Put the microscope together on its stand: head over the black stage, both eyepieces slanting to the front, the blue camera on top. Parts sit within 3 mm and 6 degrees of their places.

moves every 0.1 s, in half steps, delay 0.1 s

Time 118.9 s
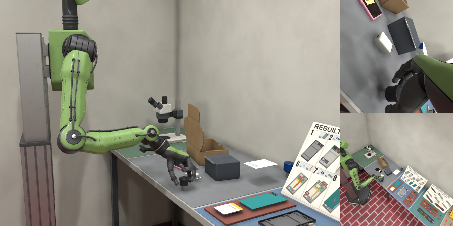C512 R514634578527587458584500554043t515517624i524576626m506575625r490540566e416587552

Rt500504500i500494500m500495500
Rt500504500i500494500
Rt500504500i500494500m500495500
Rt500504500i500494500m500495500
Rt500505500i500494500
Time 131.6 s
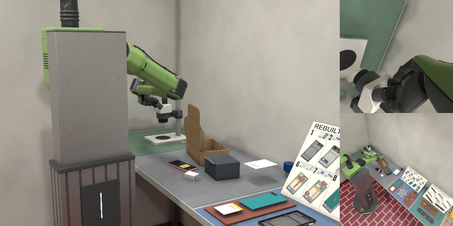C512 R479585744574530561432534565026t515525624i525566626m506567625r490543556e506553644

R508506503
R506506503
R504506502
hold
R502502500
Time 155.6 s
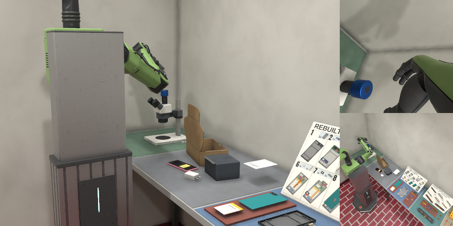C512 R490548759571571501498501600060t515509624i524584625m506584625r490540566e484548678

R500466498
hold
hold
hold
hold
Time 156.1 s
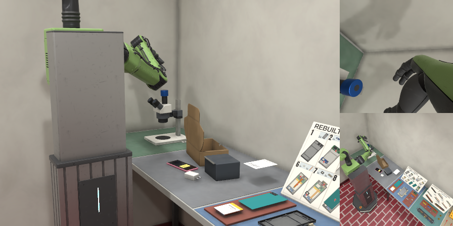C512 R490542759571570501497501600060t515509624i524584625m506584625r490540566e483546680

hold
hold
hold
hold
hold
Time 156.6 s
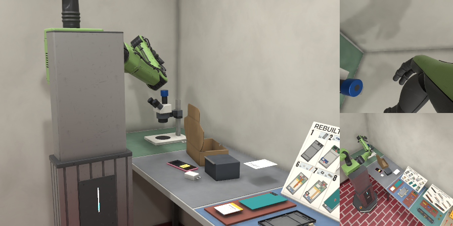C512 R490542759571570501497501600060t515509624i524584625m506584625r490540566e483546680

hold
hold
hold
hold
hold
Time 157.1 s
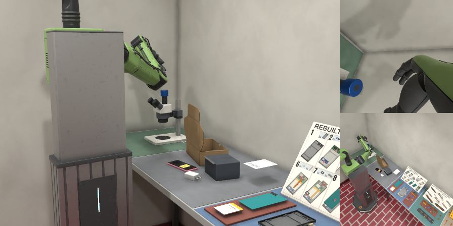C512 R490542759571570501497501600060t515509624i524584625m506584625r490540566e483546680

done
